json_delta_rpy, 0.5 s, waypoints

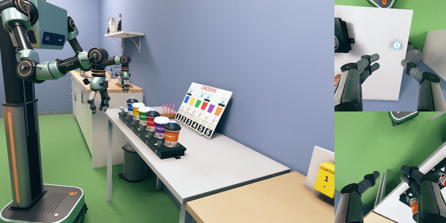R 518 -363 203, 0 0 -100, 30 96 0, 45, tips 0 -32 146, 12 31 147, -12 31 147. L 450 410 172, 0 0 -100, -51 86 0, 48, tips 0 33 146, 12 -32 147, -12 -32 147. Base. Camera 865 -1324 459, -4 97 -24, 100 5 7

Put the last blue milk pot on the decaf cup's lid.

{"right": {"position": {"x": 0.7, "y": -0.3, "z": -0.4}, "rotation": {"roll": 0.0, "pitch": 0.1, "yaw": 0.0}, "thumb": {"thumb_x": 0.0, "thumb_y": 0.1, "thumb_z": 0.0}, "index": {"index_x": 0.0, "index_y": -0.1, "index_z": 0.0}, "middle": {"middle_x": 0.0, "middle_y": 0.0, "middle_z": -0.1}}, "left": {"position": {"x": -24.8, "y": 22.0, "z": -121.4}, "rotation": {"roll": -0.1, "pitch": 0.1, "yaw": 0.0}, "thumb": {"thumb_x": 0.0, "thumb_y": -0.6, "thumb_z": 0.0}, "index": {"index_x": 0.0, "index_y": -0.2, "index_z": 0.0}, "middle": {"middle_x": 0.0, "middle_y": 0.4, "middle_z": 0.0}}}
